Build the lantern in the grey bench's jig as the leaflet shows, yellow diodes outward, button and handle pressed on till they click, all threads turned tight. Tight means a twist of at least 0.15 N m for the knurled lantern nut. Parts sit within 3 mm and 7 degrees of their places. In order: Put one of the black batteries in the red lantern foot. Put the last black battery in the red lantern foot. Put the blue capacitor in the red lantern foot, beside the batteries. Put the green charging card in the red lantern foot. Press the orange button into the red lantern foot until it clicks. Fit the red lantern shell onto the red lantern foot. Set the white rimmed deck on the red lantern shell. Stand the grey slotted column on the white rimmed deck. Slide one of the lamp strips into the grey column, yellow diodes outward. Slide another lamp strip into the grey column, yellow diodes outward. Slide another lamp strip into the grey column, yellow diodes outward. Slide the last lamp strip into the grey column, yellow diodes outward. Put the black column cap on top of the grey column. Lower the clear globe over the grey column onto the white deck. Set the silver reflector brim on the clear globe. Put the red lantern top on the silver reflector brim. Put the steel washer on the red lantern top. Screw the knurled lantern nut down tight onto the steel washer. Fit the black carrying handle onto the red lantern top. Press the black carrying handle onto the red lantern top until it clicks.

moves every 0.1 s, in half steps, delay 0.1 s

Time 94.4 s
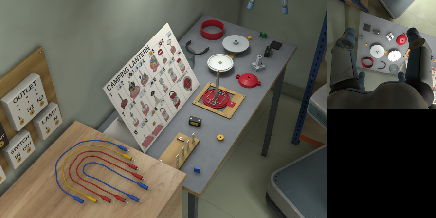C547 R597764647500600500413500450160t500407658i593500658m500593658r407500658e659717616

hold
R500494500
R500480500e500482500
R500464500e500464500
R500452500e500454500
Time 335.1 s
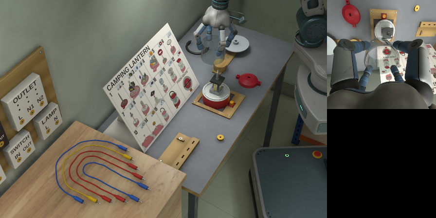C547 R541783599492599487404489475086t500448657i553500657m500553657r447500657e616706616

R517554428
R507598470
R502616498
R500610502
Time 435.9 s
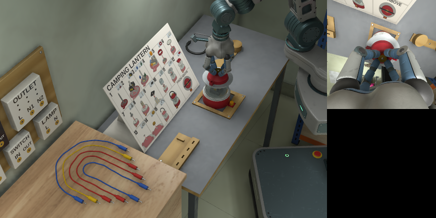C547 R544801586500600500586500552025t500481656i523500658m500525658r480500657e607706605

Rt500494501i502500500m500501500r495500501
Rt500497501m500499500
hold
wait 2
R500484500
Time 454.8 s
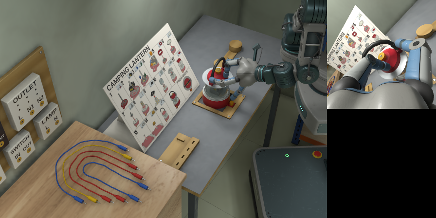C547 R547801584423537551530593478086t500520635i560500658m500625637r441500658e616719565

R500496500i489500499r510500499
R500498500500500502500i486500499r513500499
Ri485500499r515500499
hold
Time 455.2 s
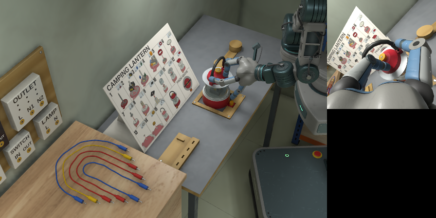C547 R547800585422537552530593479086t500520635i560500658m500625637r440500658e616718565

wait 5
R500502500
R498504500
R498506498
R500506500
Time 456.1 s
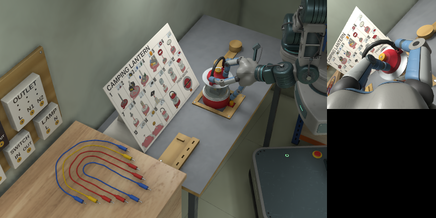C547 R546801585422536551529593479086t500520635i560500658m500625637r441500658e616719565

R500508500i493500499r507500499
Ri490500499r510500499
Ri487500499r512500499
Ri485500499r515500499
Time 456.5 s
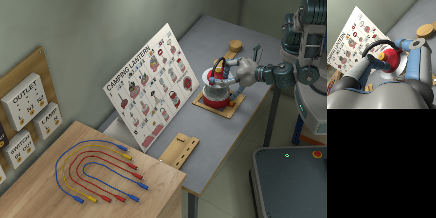C547 R547801584422536551529593479087t500519636i560500658m500625637r440500658e616719564

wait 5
R496502503
R496498503
R498496502
R498496502i495500500r505500500
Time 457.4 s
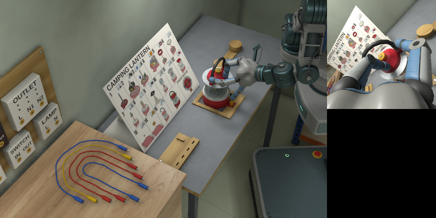C547 R547801584422537551530593479086t500520635i560500658m500625637r441500658e616719565

R500496500i491500499r508500499
Ri488500499r512500499
Ri485500499r515500499
hold
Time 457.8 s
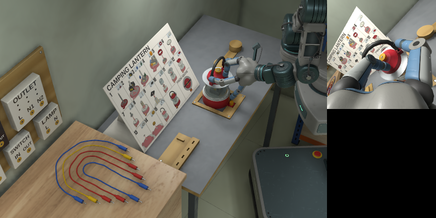C547 R547800584422536552529593479086t500520635i560500658m500625637r440500658e616718565

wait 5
R500502500
R500504500
R500506500
R500506500
R500508500i495500500r505500500
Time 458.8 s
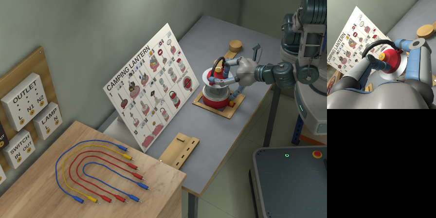C547 R547801584422536552529593479086t500520635i560500658m500625637r441500658e616719565

Ri491500499r508500499
Ri488500499r512500499
Ri485500499r514500499
Rr515500499
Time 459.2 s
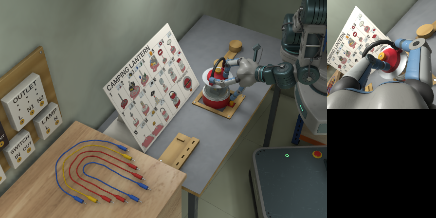C547 R547801584422536551529593479087t500519636i560500658m500625637r440500658e616719564

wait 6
R496502503
R496498503
R496496503
R498496502502500502500i495500500r505500500
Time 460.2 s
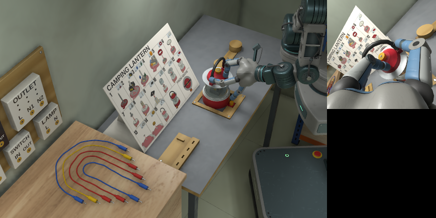C547 R547801584422537551530593479086t500520635i560500658m500625637r441500658e616719565

R500496500i491500499r508500499
Ri488500499r512500499
Ri486500499r514500499
Ri485500499r515500499
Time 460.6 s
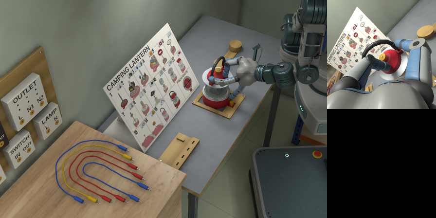C547 R546800584422536552529593479086t500520635i559500658m500625637r440500658e616719565

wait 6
R500502502
R500504502
R500506500
R500506500
R500508500i493500500r507500500
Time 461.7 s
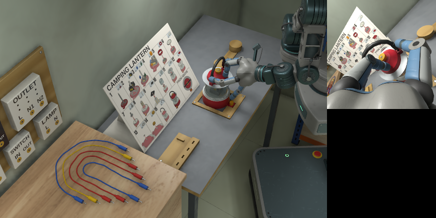C547 R547801585422535552529594480086t500520635i559500658m500625637r440500658e616719564

Ri490500499r510500499
Ri488500499r513500499
Ri486500499r515500499
Ri485500499
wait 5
R496502501
R496498503
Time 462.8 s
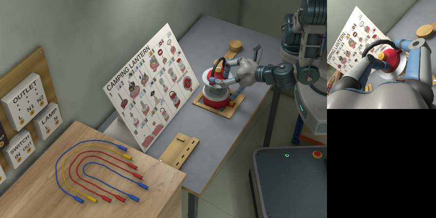C547 R547801584422536552529593479086t500519635i560500658m500625637r441500658e616719564

R498496502
R498494500i495500499r505500499
Ri491500499r508500499
Ri489500499r511500499
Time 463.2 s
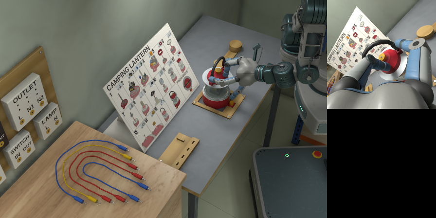C547 R547801585422536552529593479086t500520635i560500658m500625637r440500658e616719565

Ri486500499r514500499
Ri485500499r515500499
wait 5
Rt500506491i493500500r507500500
Rt500506490i490500499r511500499
Ri486500499r514500499
